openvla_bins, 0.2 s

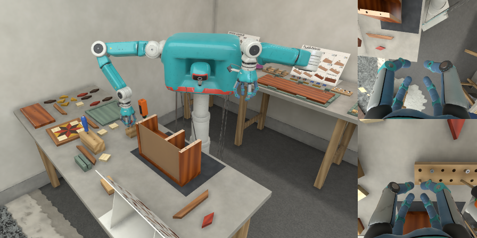R -316 30 1613, 2 85 53, 100 -1 -2, 23, tips 0 -18 123, 18 0 123, 0 18 123, -18 0 123. L 293 -104 1136, 1 85 52, -9 -52 85, 39, tips 0 26 123, 27 0 123, 0 -26 123, -27 0 123. Base. Camera 967, -2 -85 -52

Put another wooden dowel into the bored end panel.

130 137 135 128 128 128 46 128 128 128 128 128 128 128 128 128 128 128 128 128 128 128 128 128 128 79 128 128 128 128 128 128 128 128 128 128 128 128 128 128 128
